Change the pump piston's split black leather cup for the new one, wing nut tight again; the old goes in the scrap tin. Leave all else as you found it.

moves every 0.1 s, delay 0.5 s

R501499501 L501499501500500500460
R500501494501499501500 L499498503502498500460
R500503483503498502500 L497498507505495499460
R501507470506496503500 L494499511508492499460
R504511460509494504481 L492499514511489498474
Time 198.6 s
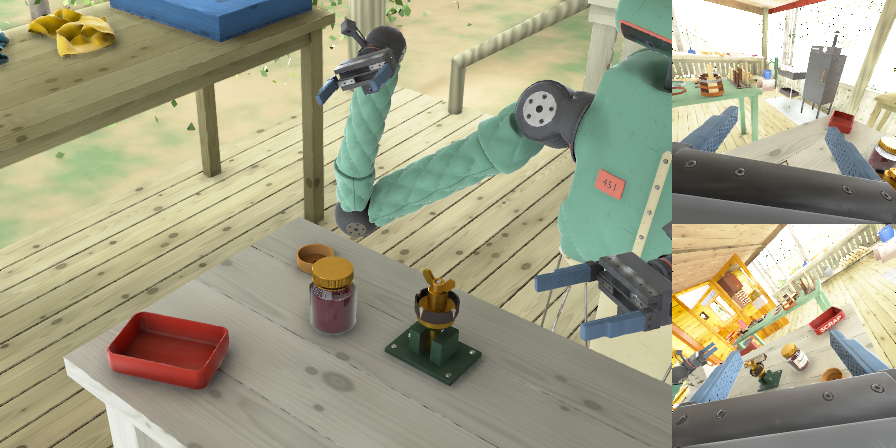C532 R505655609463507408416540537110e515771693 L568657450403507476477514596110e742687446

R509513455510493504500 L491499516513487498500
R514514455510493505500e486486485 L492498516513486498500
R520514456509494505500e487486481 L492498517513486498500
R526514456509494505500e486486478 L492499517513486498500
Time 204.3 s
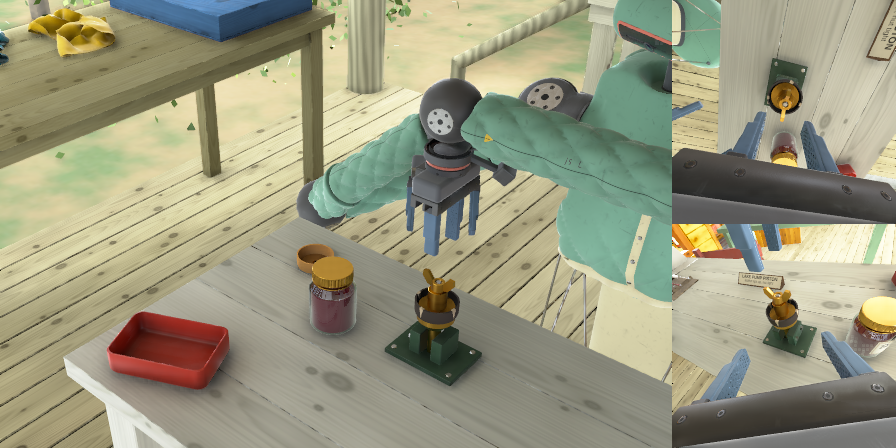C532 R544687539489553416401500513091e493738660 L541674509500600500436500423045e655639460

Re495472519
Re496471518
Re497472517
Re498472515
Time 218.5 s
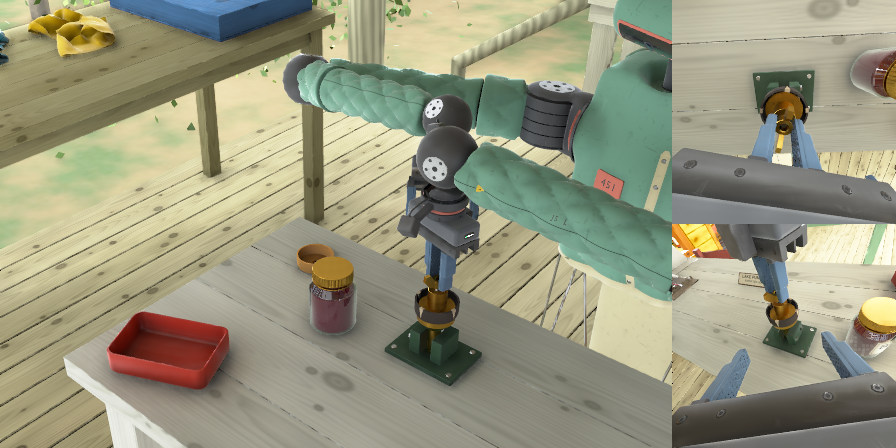C532 R544687539489553416401500512091e487680691 L540692509501600500429500570020e652659454

L501495500500448500500e499489504
L501495500500448500500e499488504
L502498500500448500500e499489504
L502499501500448500500
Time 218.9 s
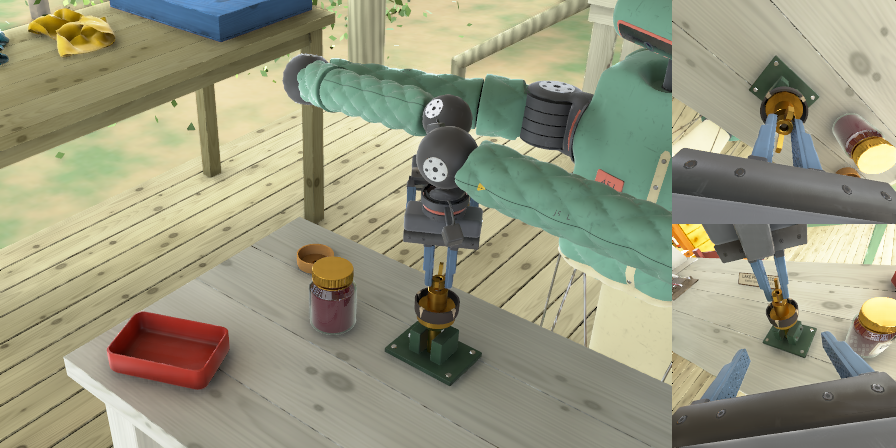C532 R544687539489553416401500512091e487680691 L540692509500600500400500501020e653654455

L502498500500448500500e500490504
L502498500500448500500
L502498500500449500500e499488505
L502499500500448500500
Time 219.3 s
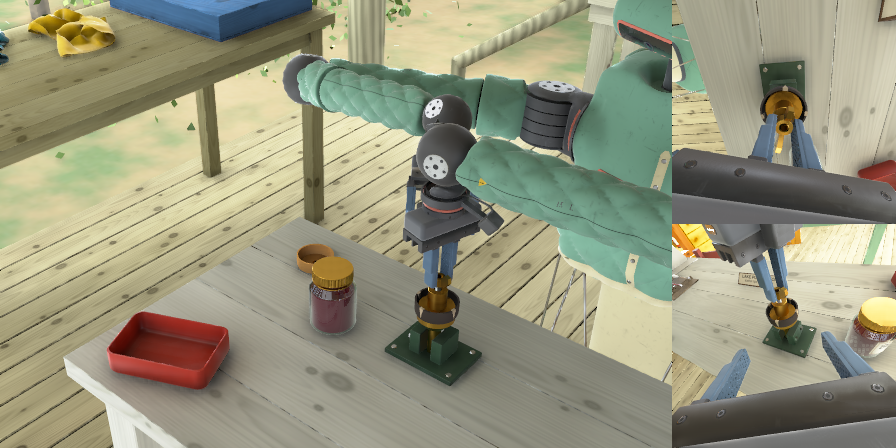C532 R544687539489553416401500512091e487680691 L540691509500600500427501431020e655648456

L501498500500448500500e498486507
L502499500500448500500
L501497500499448500500
L502498500500448500500e498485508
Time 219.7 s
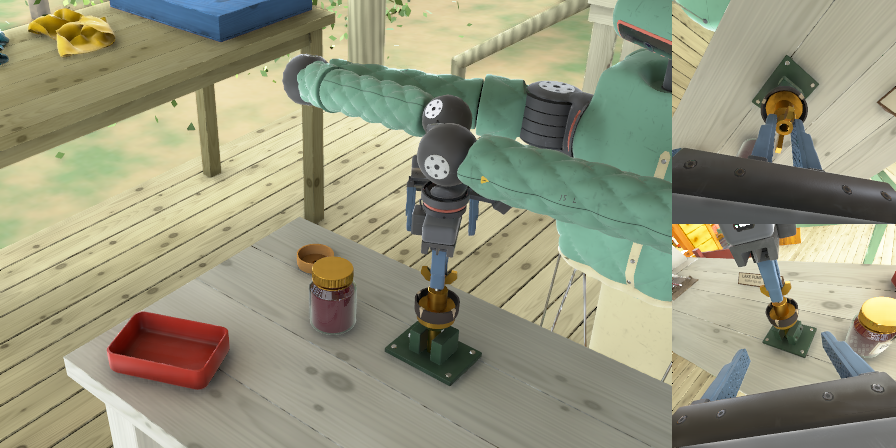C532 R544687539489553416401500512091e487680691 L540691509500600500495501400020e656642458

L502498500500449501500
L502498500500448501500
L502498500500448500500e496486509
L501498500500447500500
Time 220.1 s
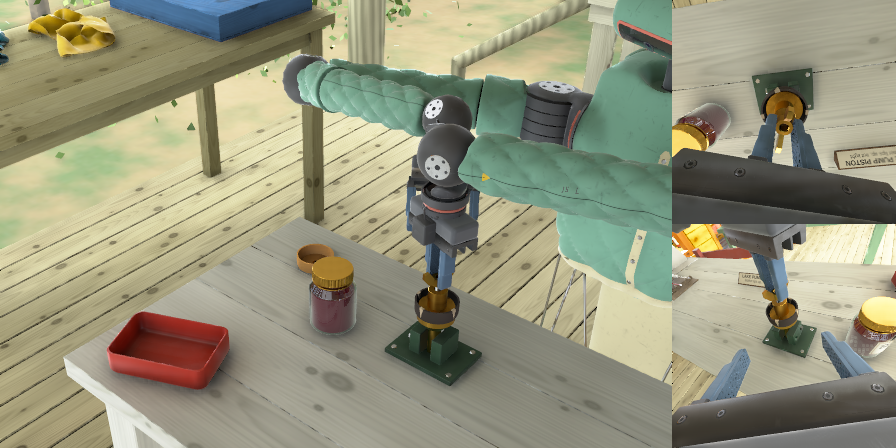C532 R544687539489553416401500512091e487680691 L540691509500600500566500425020e657635461

L501498500500448500500e496482512
L502498500500453500500
L502498500500469500500
L502499500
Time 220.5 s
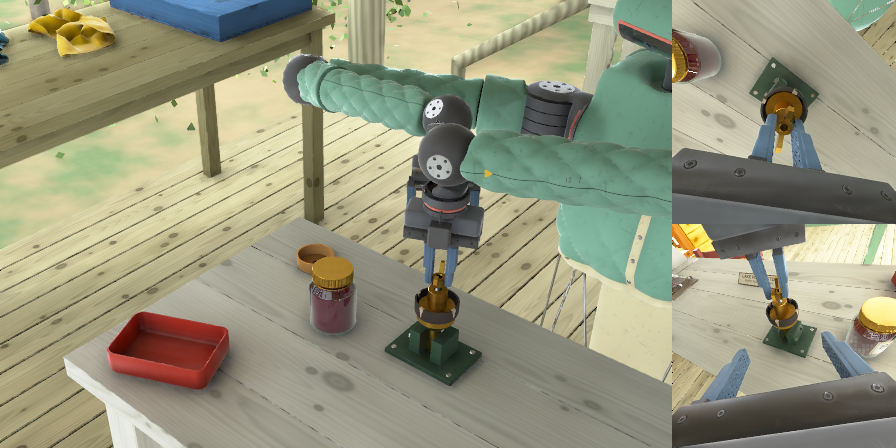C532 R544687539489553416401500512091e487680691 L540691509500600500600500490020e659627464

L502499500500498501500
L502498500
L502498500500500500500
L501497500
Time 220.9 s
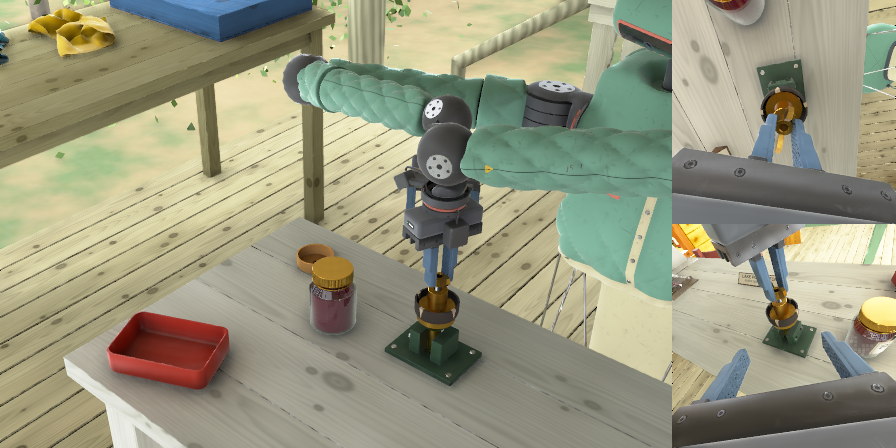C532 R544687539489553416401500512091e487680691 L540691509500600500586500552020e660619468

L501493500500502500500
L502488500500505500500
L502486499500515500500e495504500
L503487497500527500500e495509497
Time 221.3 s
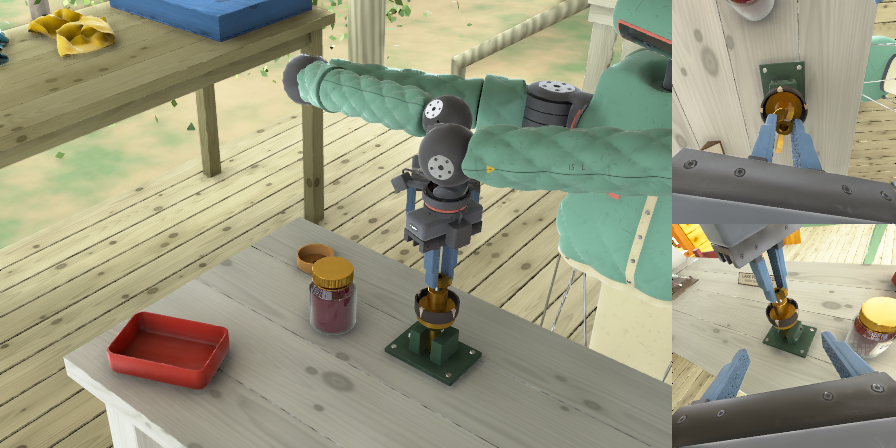C532 R544687539489553416401500512091e487680691 L540691509500600500584500553020e660619468

L504489490500538500500e497517490
L506492482500545500500e500524485
L508496473500548500500e503527483
L509498469500548500500e505527483
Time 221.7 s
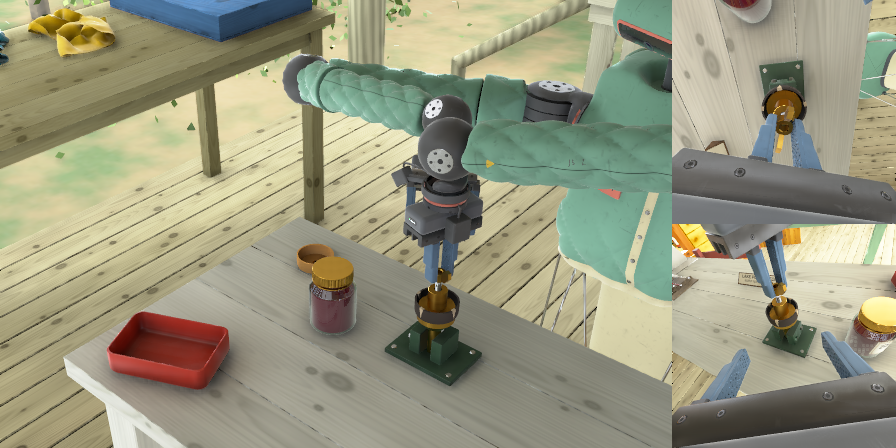C532 R544687539489553416401500512091e487680691 L540687509500600500590500545020e660619468

L509500471500548500500e503526485
L509503474500548500500e503526486
L508507473500549500500e504527486
R501499498 L508509471500549500500e504529486
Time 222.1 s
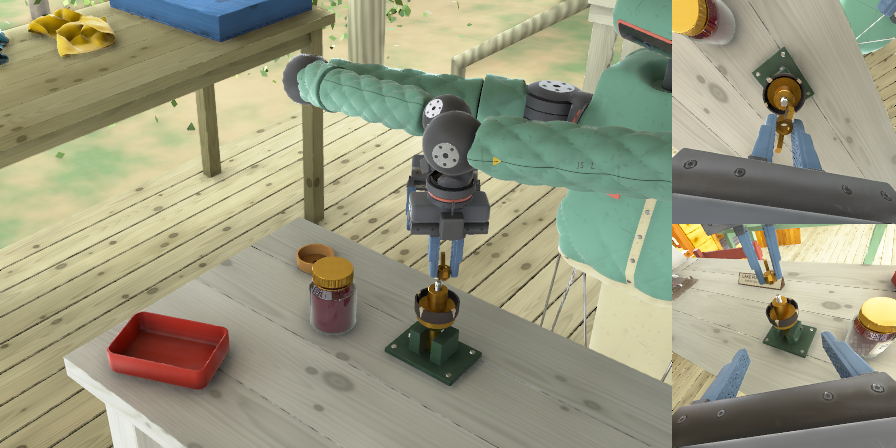C532 R544687539489553416401500512091e487680691 L542684502500600500599500483020e663626463

R500504488499500500500 L509513471499548500500e504529487
R499510475497500500500 L509515471499549501500e505528488
R497515462496500501500 L508518475500550500500e503528489
R497518456495500501500 L507522479500547500500e501526491
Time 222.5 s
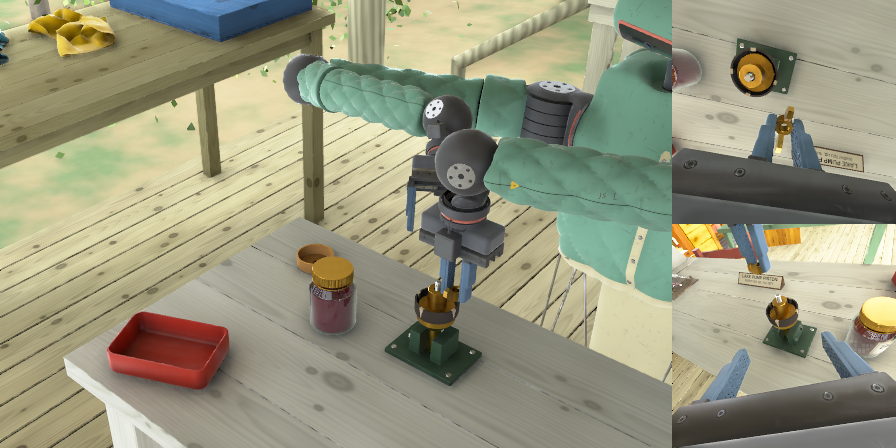C532 R544687539489553416401500513091e487680691 L545686489500600500563500423020e668636456

R497517460495500501500 L505531483500533500500e500525492
R497513467496500501500 L505540486500518500500e500526492
R498509474 L505546492e498527493
R500508479 L503546497e497527494
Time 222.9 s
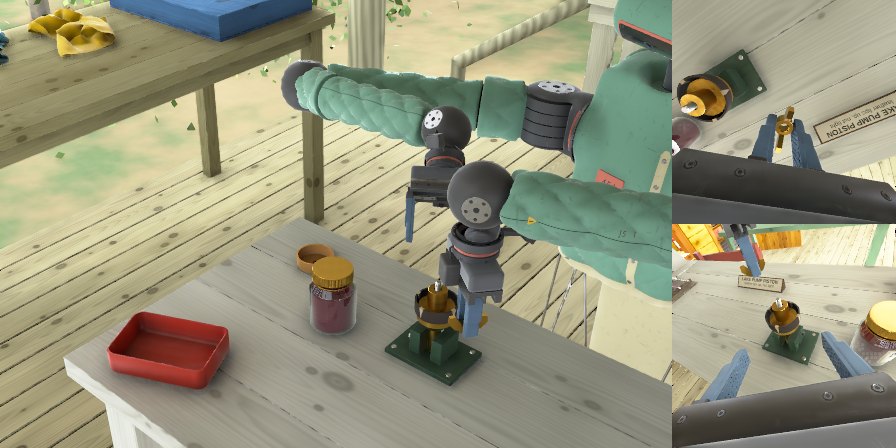C532 R543691530489550414401500512091e485683683 L548693477500600500497500400020e672647451

R499507481 L502541500e494523496
R499507482 L501530500
R500505488 L501518501
R501501495 L501511501
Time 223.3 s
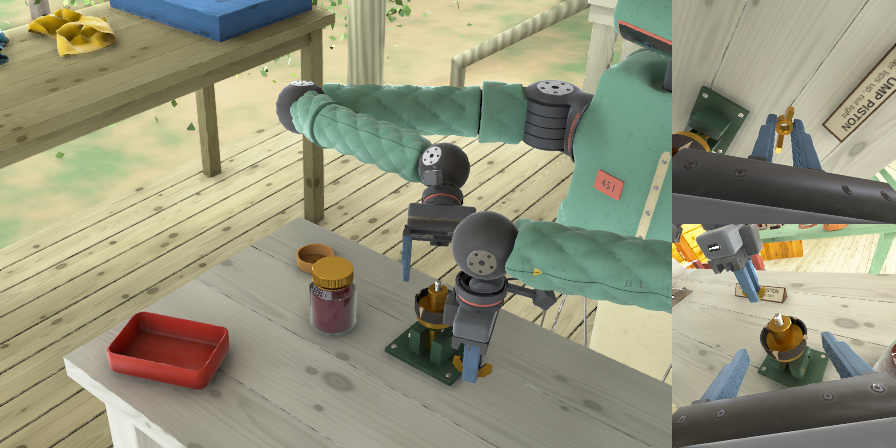C532 R541698515489546412401500512091e484689670 L549709471500600500465500406020e674656447

R500498500 L501507501
L501506501
L501503501500501500500
R501499500 L500500500
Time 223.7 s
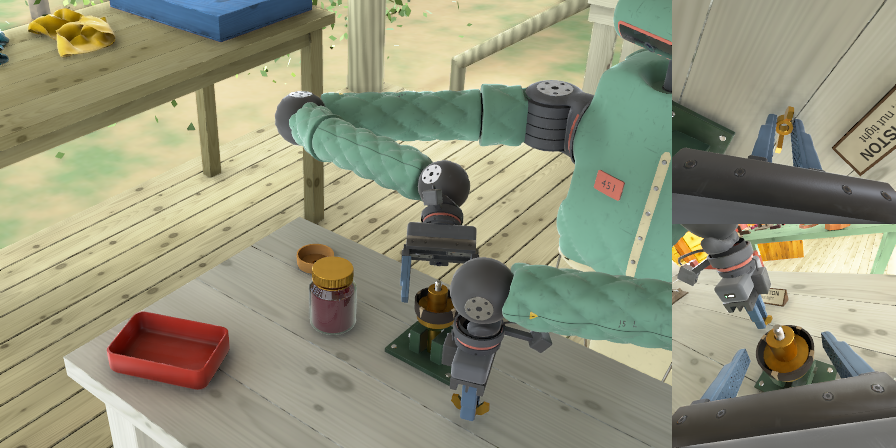C532 R541701507489546412401500512091e484692663 L550724471500600500466500406020e674663446

hold
L501500500
hold
hold
